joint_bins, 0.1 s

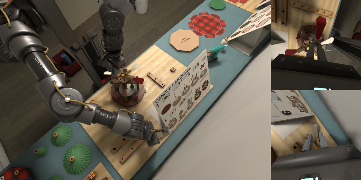R joints 77 18 -107 50 -45 6 67, 700 -202 95, 26 24 -94, 85 -52 10, 23. L joints 110 -11 -112 112 -48 5 -64, 351 -99 273, -4 -21 -98, -99 12 1, 11. Torso joints 824. Base. Camera 712 -303 877, -31 28 -91, 77 63 -7

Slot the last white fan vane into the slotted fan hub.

128 128 128 126 128 129 127 53 127 127 127 127 128 127 128 0 128 128 128 128
